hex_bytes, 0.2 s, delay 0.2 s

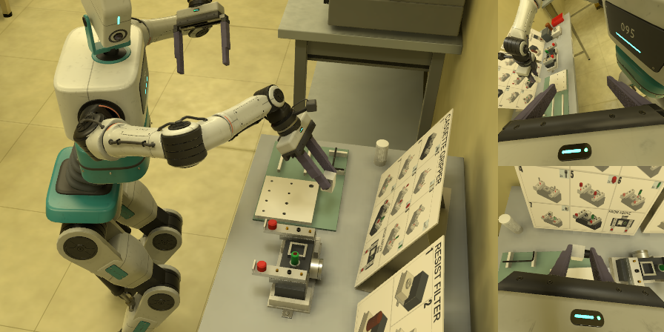R 181 1152 1295, 58 79 -22, -36 1 -93, 43. L -144 1008 1607, 5 63 -77, -93 32 20, 128. Base. Camera 1269, -1 65 76, 100 2 0

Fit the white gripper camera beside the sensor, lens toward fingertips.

8A99EF8055AE7FBB18BDC800800800800800800000800800800
